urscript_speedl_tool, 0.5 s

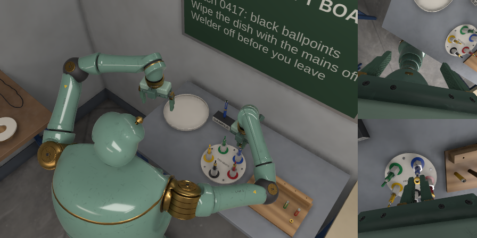R 240 1178 761, -1 100 1, 75 1 -66, 12. L -111 965 825, 0 100 0, 93 0 -36, 110. Base. Camera 2166, -2 79 61, 100 3 0

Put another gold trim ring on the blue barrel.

speedl(in_tool([0.000, 0.001, 0.027, 0.00, 0.00, 0.00]), a=5) # right
rq_move(255) # right
speedl(in_tool([0.000, 0.000, 0.000, 0.00, 0.00, 0.00]), a=5) # left
rq_move(0) # left
set_base([0.000, 0.000, 0.000])
